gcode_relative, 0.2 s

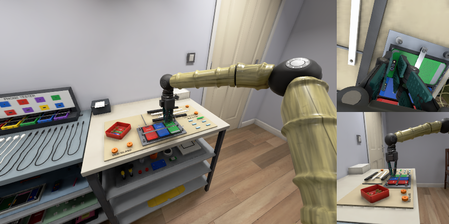R 796 -35 53, 0 0 -100, -93 -36 0, 13. Camera 141 -5 474, 87 -4 -50, -5 -100 0

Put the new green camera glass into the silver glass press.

G91 G1 X0.1 Y-1.3 Z-5.4 A0.0 B0.0 C0.0 S11.4
